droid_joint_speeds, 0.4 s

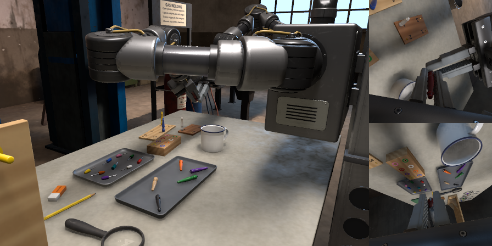R joints 116 29 -124 124 -13 6 -85, 440 -8 174, 0 74 -68, -100 -1 -1, 11. L joints 92 34 -82 123 -52 5 149, 441 14 184, 0 -71 -71, -57 -58 58, 12. Torso joints 653. Base. Camera -73 897 397, 51 -81 -29, -84 -54 0

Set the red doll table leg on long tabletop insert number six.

[0.00, 0.00, 0.00, 0.00, 0.00, 0.00, 0.00, 0.76, 0.00, 0.00, 0.00, 0.01, 0.00, 0.00, 0.00, 0.93, 0.000, 0.000, 0.000, 0.000]
